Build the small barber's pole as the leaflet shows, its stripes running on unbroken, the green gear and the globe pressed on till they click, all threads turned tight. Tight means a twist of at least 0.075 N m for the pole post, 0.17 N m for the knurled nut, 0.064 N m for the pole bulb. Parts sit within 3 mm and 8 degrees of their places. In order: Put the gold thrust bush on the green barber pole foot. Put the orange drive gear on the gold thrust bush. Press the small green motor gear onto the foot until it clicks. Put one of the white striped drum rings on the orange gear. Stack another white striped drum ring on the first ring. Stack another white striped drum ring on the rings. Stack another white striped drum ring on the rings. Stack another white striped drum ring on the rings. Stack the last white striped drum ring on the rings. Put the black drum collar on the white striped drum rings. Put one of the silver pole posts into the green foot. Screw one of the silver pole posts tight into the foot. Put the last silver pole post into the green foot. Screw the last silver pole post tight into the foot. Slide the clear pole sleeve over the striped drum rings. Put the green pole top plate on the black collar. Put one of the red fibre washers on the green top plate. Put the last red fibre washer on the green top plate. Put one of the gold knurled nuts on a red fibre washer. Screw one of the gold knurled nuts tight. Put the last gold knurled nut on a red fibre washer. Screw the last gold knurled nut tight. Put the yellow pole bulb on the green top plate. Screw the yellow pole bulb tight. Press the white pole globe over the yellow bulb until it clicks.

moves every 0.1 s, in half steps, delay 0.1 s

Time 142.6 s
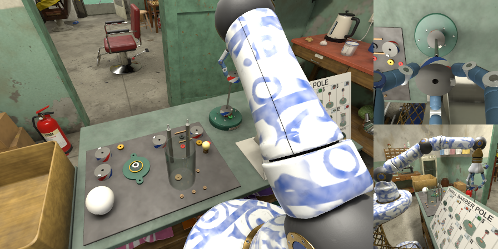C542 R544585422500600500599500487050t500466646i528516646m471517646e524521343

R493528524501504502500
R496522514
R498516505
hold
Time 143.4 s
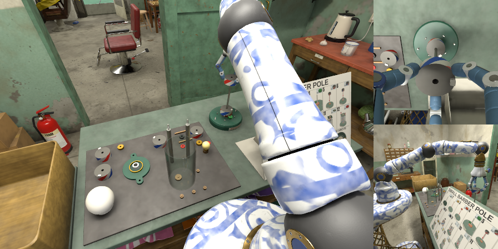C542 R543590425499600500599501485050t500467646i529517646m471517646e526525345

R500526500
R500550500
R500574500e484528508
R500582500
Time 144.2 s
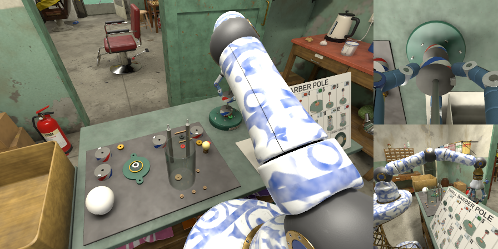C542 R543611425499600500599501485050t500467646i529516646m471517646e522533348

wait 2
Rt500493500i493497498m506496498
hold
Rt500493500
Rt500493500m507497498
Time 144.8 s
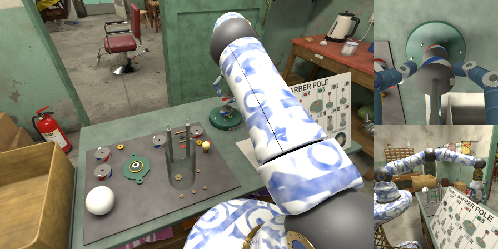C542 R543611425499600500599501485054t500460646i529516646m471516646e522533348

Rt500494500
Rt500497500
hold
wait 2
R496504502498500488500
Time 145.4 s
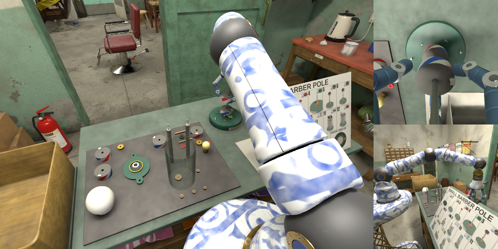C542 R543611425499600500599501485058t500456646i529516646m471516646e522533348

R495510503495500473500
R492516502494498463500
R492520502493498456500
R492524502492500452500
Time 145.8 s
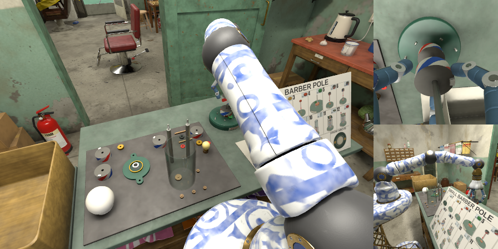C542 R543614425519598497597480486057t500456646i528516646m471516646e516541348

R492528502493500454500
R494536501496500466500
R496542500496500480500
R498536501499500489500
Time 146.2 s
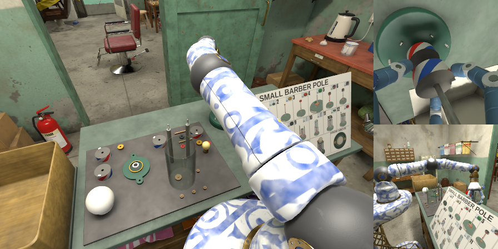C542 R543620425546589493588454487057t500456646i528516646m471517646e513554349

R498524501
R496510500
hold
hold
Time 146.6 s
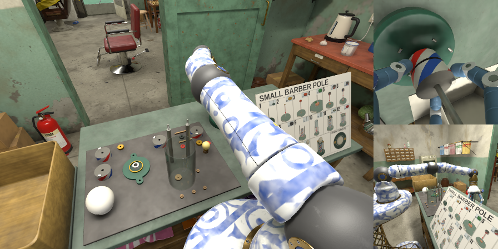C542 R543625425549587493586451486057t500456646i528516646m471517646e513556349

hold
R498498501i497499499m504498499
Ri500499500m500499500
Rt500499500i501501500m499501500
Rt500498500i502501500m499501500
R498498501497500499500t500497500i502501500m499501500
R500496500t500496500i502501500m498501500
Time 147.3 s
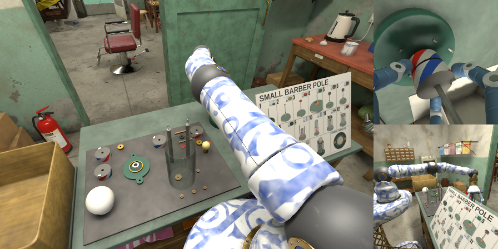C542 R543624425549587493586451487061t500455646i529517646m469518646e514557350

R502490499500500500500t500491500i511506500m488507500
R497474499i513507501m487507500
R481446503t500496500i512507500m490506500
R464422505500498500500t500501501m496502500
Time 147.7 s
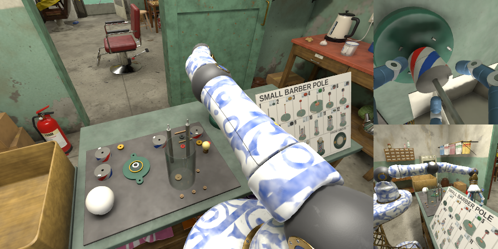C542 R542620425549587492586451487082t500446646i539523647m458524647e514554349

R462416500499496503500t500503501
R461428491501494506500
R438464474501490511500t500502500
R407498457502486512500e404450447
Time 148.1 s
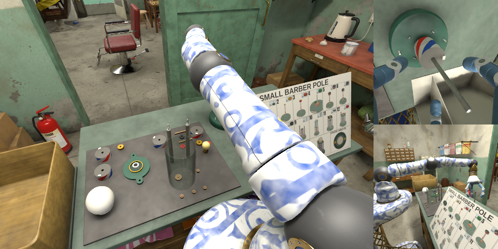C542 R533605424546589495588454490085t500449647i544525646m456525647e507543345

R391518449501486511500e407466441
R391522449499486512500e423476441
R391524449500486513500
R389522448500486513500
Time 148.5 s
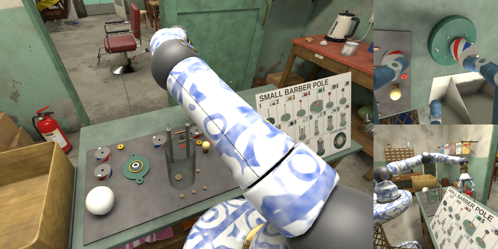C542 R510609413538593500593462500085t500450647i544525646m456525647e489537332

R387522449499486514500
R390524450499486514500
R391524449498486513500
R389524448498486513500
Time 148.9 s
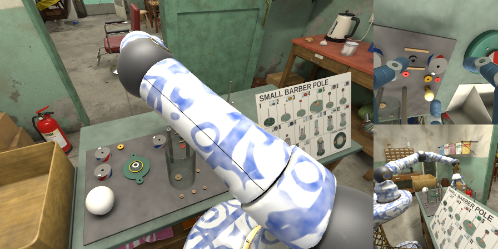C542 R485614402528596503595472510085t500450647i544525646m456525647e480534321

R388524451499486514500
R388524451499484514500
R390524450496484514500e474512468
R390524450496486514500
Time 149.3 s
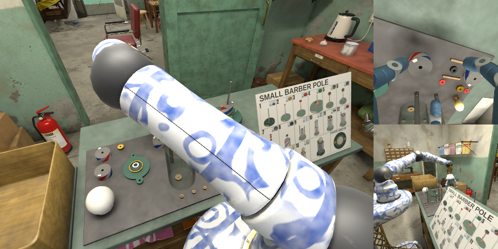C542 R461619390519598504596481522085t500450647i544525646m456525647e474535313

R390524450496486514500
R390524450496486514500
R392524451496486514500
R392526451496486514500
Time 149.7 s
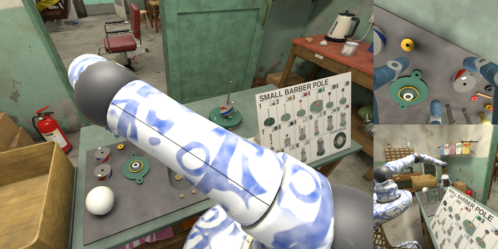C542 R437624379509600503594490532085t500450647i544525646m456525647e470540310

R394524455496486514500
R406526460495488512500
R441526475498492508500
R480522492
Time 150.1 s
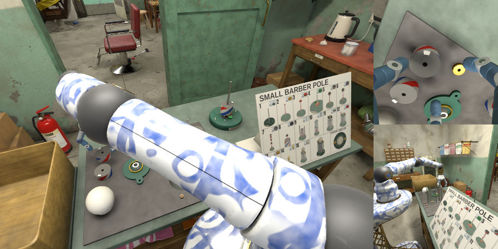C542 R415630369502600500591499541085t500450647i544525646m456525647e469550311

R497512499
hold
hold
R501500502
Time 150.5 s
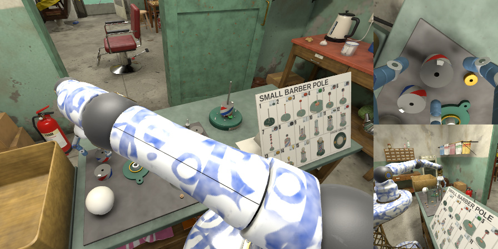C542 R414632368500600500591500542085t500450647i544525646m456525647e469550311

hold
hold
R504502498t500503500i497498500m502499500
R507506496t500505500i495497500m504498500
R505510497
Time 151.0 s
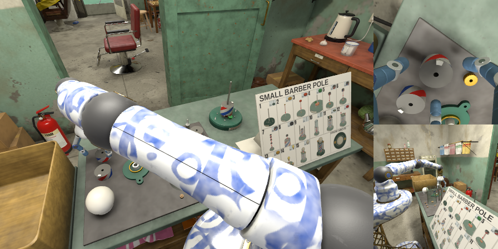C542 R415633368500600500591500542081t500452647i542524646m458524647e468550310

R504516498t500501500i498499500m502499500
R503522501t500505499i494496499m507496499
R502522499t500501500i499499500m501499500
R502514499t500505499i494497499m506497499
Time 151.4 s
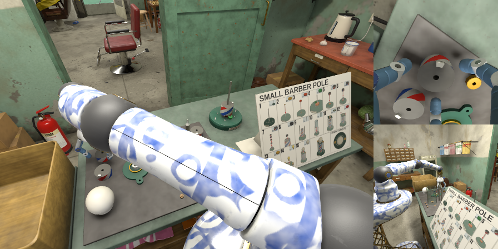C542 R415637368500600500591500542070t500456646i537521646m463522646e468552310

R500504500t500499500i502501500m499501500
Ri502501500
Ri503502501
Rt500503501i498499501m502498501
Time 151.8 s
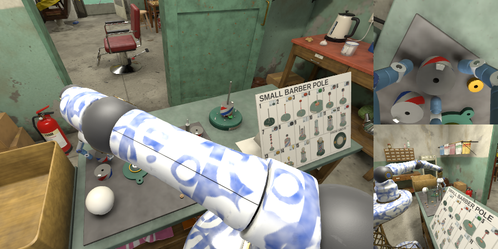C542 R415638368500600500591500542072t500456646i538522646m462522646e468552310

R500500500t500509500i492495500m508495500
Rt500512500i490494500m510494500
Rt500502500i497498500m503498500
R500500500t500505499i493496499m507496499
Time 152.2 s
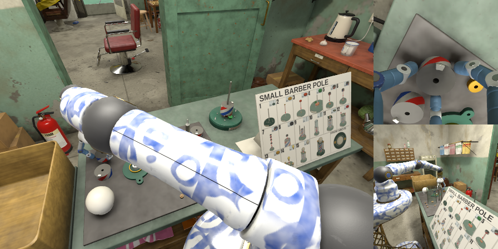C542 R415638368500600500591500542054t500465647i531518646m470517647e468552310

Rt500501500i500501500m503498500
Rt500504499i496498499m504498499
Rt500506499i493496498m507496498
Rt500509497i488493496m511494496
R500496500t500509498
R503478501500502500500
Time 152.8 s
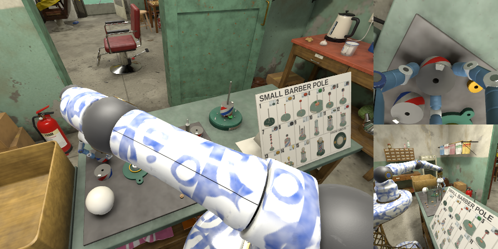C542 R415638368500600500591500542051t500466646i529517646m472517646e468552310

R512458505500506500500e500468487
R545442517500512500500e500442484
R579436528498518501500e509422486
R603440536498520501500
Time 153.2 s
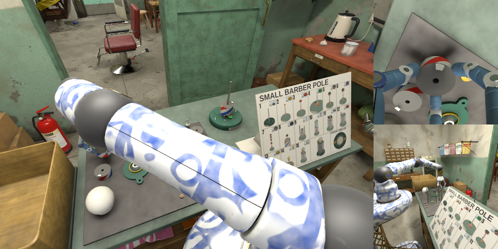C542 R422629371500600500593500536050t500467646i529517646m472516646e469540308

R612452540500520500500
R616458543501522497500
R615458541499522498500
R616458543499520498500
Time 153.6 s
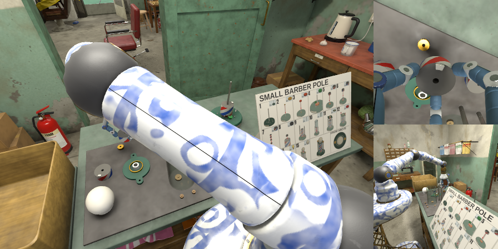C542 R445618380499600500598501521050t500467646i529517646m472517646e475526309

R616458543499520498500e534466521
R616456543499520498500e535470522
R613458542499520498500
R613458542499520498500
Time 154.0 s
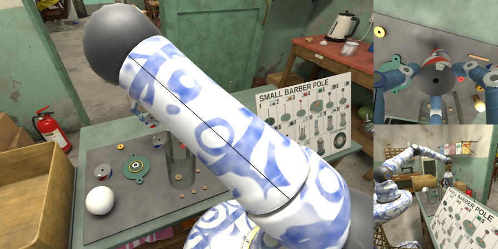C542 R467610388499600500600501508050t500467646i529517646m472517646e481520313

R613458542499520498500
R613458542502520499500
R614458543502520499500
R613458542500520500500e546498539
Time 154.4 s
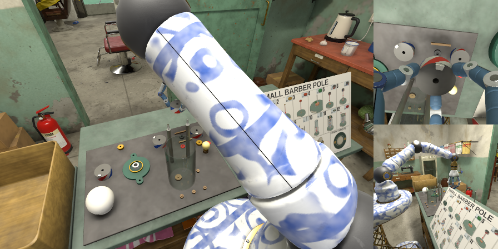C542 R494600399499600500600501491050t500467646i529517646m472517646e493514322

R614458543500520500500
R613458542499520498500
R616458543499520498500
R613460542500522500500
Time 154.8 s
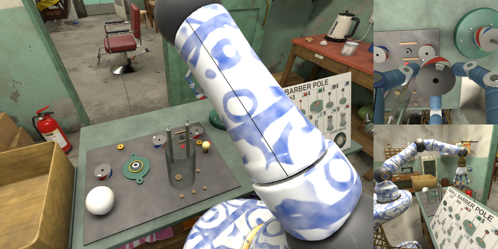C542 R519591409500600500597500476050t500467646i529517646m472517646e505515332

R608462540500520500500
R588470533500516500500
R563482525502510499500
R534494513502506499500
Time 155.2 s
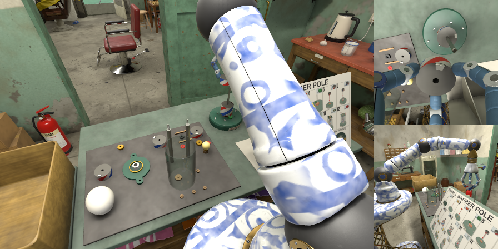C542 R540584417499600499593500463050t500467646i529517646m472517646e518518340

R514498504
R503498501
hold
hold
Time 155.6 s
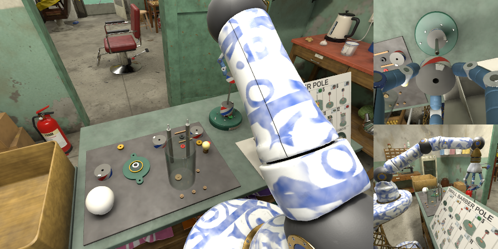C542 R543583418500600500592500461050t500467646i529517646m472517646e520518340

R499506512
R498514526500502500500
R500522530
R500526525502502499500
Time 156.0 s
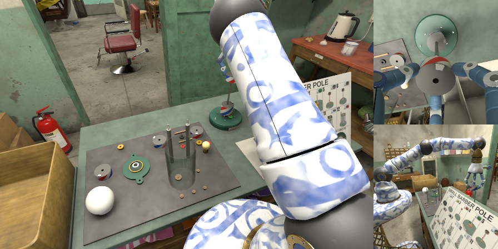C542 R543585422500600500592500461050t500467646i529517646m472517646e523523344

R500522516
R499516507
R500508500
hold
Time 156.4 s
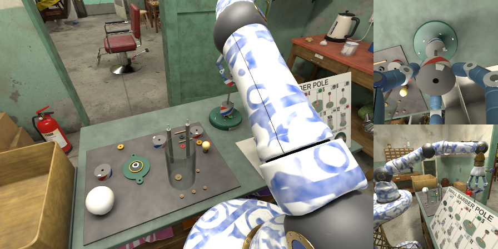C542 R543590425500600500592500460050t500467646i529517646m472517646e523526345

R500500500
hold
R500502500
R500514500
R500532500
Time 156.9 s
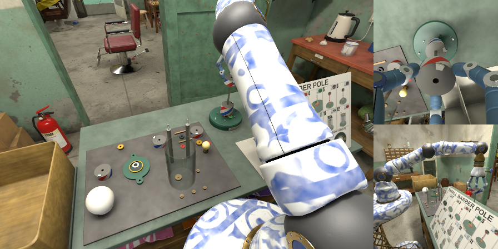C542 R543591425500600501592500460050t500467646i529517646m472517646e523526345

R500548500
R500558500e486524508
R500562500
R502562499
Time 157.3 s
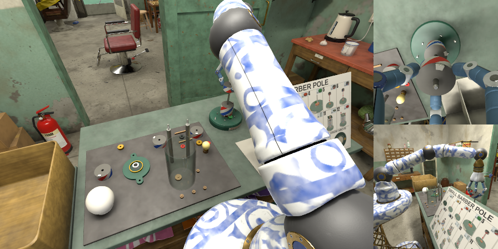C542 R543602425500600500592500460050t500467646i529517646m472517646e521531347

R502560499
R500556500i489495497m510495497
R500540500
R500526500
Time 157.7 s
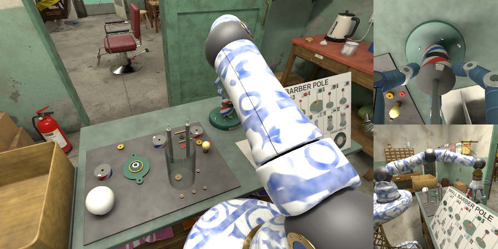C542 R543614425500600500592500460050t500467646i529517646m472517646e520535348

R500512500
hold
hold
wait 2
Rt500504499i495497499m505498499
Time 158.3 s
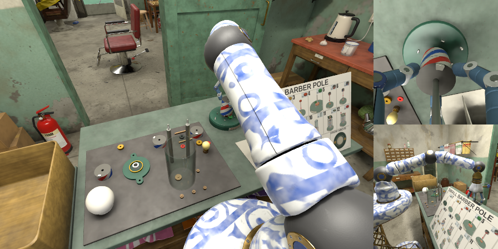C542 R543617425500600501592500460050t500467646i529517646m472517646e520536348

R500496500t500499500i499500500m501500500
Ri501500500m499500500
Rt500498500i501501500m499501500
Rt500498500i502501500m498501500
R500498500t500497500i502501500m498501500
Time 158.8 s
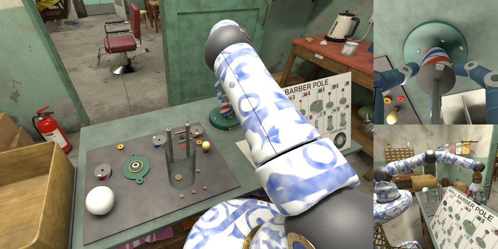C542 R543616425500600501592500460054t500465646i531518646m470518646e520536348

R502486499t500492500i507504500m493504500
R502468499t500487500i512507500m488507500
R499442498t500488500i511506500m489506500
R497420499m492504500
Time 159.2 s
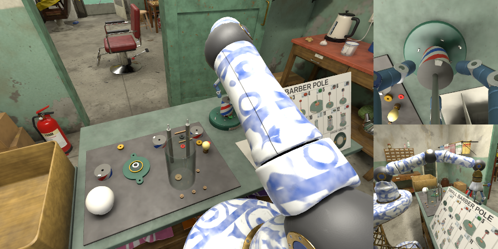C542 R543611424500600501592500460073t500455647i539523647m462522647e520532347

R500406500
R497404499
R481410490e495470487
R456424478
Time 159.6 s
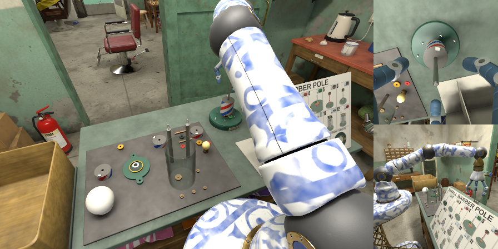C542 R542591424500600501592500460084t500450647i543525646m457525647e521525344

R427476464
R407528452498502501500
R397554446
R397560446
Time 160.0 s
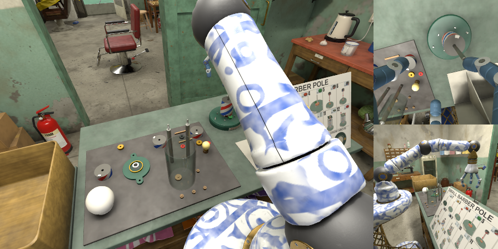C542 R526589416500600500591500459084t500450647i543525646m457525647e506518335

R397558446
R398558448e430506454
R398558448e434512456
R398558448e441514457
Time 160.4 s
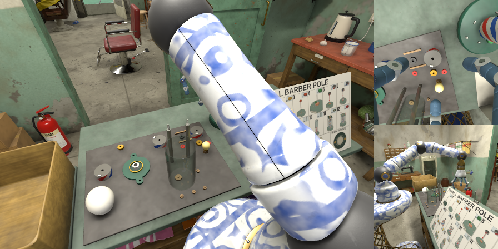C542 R503602404500600500591500459084t500450647i543525646m457525647e491519324

R400558449500502500500e446518458
R398560448
R398558450
R405560453
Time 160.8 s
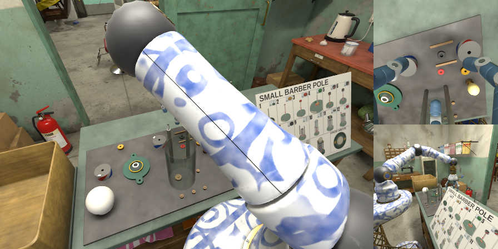C542 R481615392500600500591500458084t500450647i543525646m457525647e480523315

R429566465
R456568478
R481552490
R496532497
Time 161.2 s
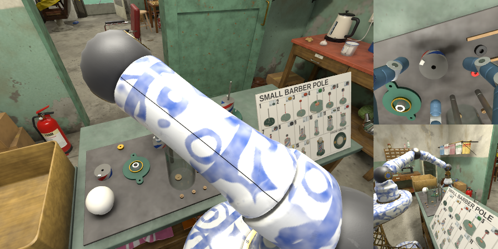C542 R468630385500600500591500459084t500450647i543525646m457525647e475530313

R502514499
hold
hold
hold
hold
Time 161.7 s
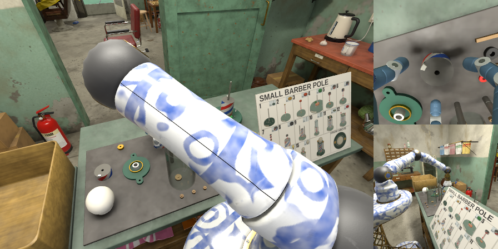C542 R468632385500600500591500458084t500450647i543525646m457525647e475531313

R502512499t500506500i495497500m505497500
R504524498t500511500i490494500m510495500
R504528498t500512500i490494500m510494500e494518501
R502526499t500512500i490494500m510494500
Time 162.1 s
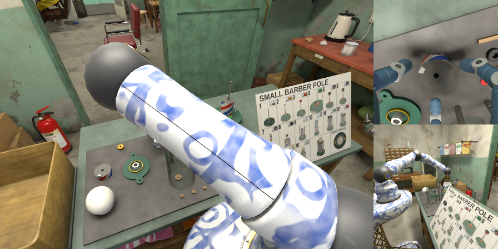C542 R468636384500600500591500458067t500459647i536521646m464521647e475534314

R500516500t500501500i499499500m501499500
Rt500505499i494496499m506497499
Rt500502500i498499500m502499500
Rt500505500i496498500m504498500
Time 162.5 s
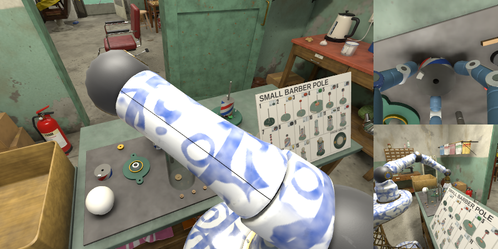C542 R468639384500600500591500458054t500465646i531518646m469518646e474535314

Rt500499500i500500501m501500500
Rt500503499i495497499m505497499
Rt500506498i491494497m509495497
Rt500509497i489494496m511493496
R500496500t500508498m510494497
R503480501500502500500
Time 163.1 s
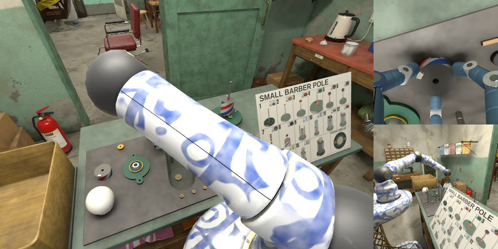C542 R468639384500600500591500458051t500466646i529517646m471517646e474535314

R509460504
R532438513500502500500
R558426524500504500500
R580428535498506501500
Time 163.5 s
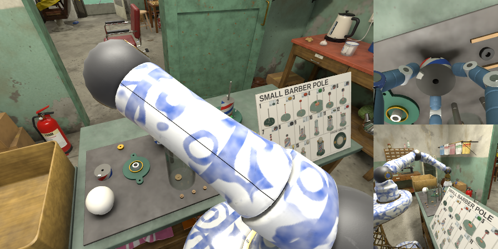C542 R473629387500600500590500457051t500466646i529517646m471516646e478527314

R589436539498506501500
R592440541500506500500e538476529
R594438540
R594440540499504498500
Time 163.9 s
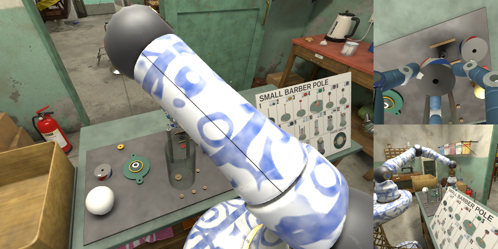C542 R492614395499600500588501453051t500466646i529517646m471516646e487521321

R592442541499506498500
R594442540500506500500
R591442540500504500500
R594440540500504500500
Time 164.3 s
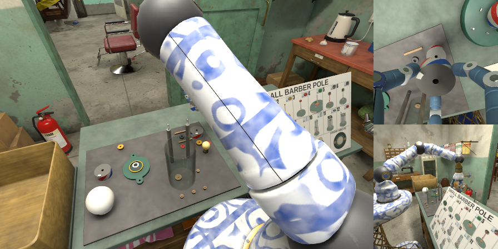C542 R512602405499600500587501450051t500466646i529517646m471516646e498517329

R591440540500506500500e556502538
R591440540500506500500
R589444539500504500500
R573458531500504500500
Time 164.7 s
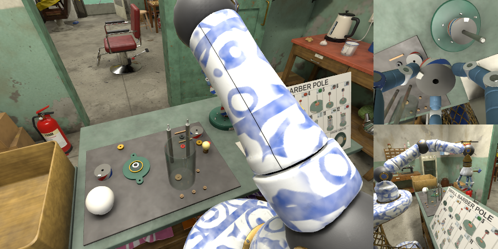C542 R532588414499600500585500447051t500466646i529517646m471516646e512518337

R552474522
R527488513i491494497m511495497
R510496506
hold
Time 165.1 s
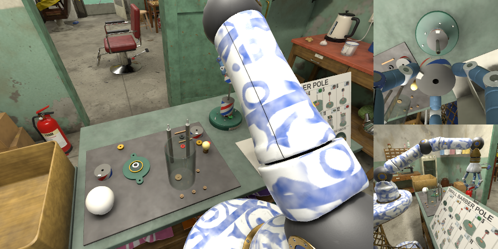C542 R542583418499600500584500445051t500466646i529517646m471516646e518519340

R500500500
hold
hold
R502506512
R504512525502498499500
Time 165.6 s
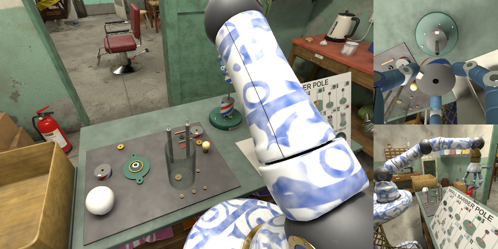C542 R542583419499600500584500446051t500466646i529516646m471517646e519520341

R505522531
R504526525502498499500
R503522514
R500516504
